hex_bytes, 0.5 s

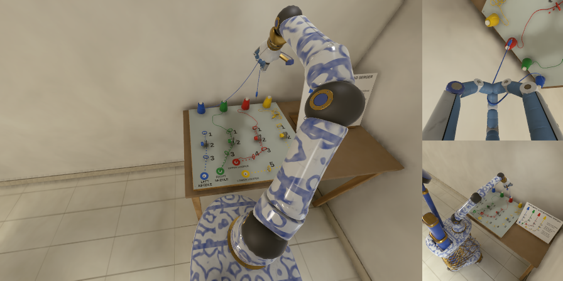R 238 333 723, 2 79 62, -92 26 -31, 0, tips 0 -7 133, 6 4 134, -7 4 133. Base. Head -6 51. Camera 1456, 0 78 62, 100 0 0

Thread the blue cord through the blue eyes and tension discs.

8159517587B28207D4FFF800800800800800800800800800800800800800800
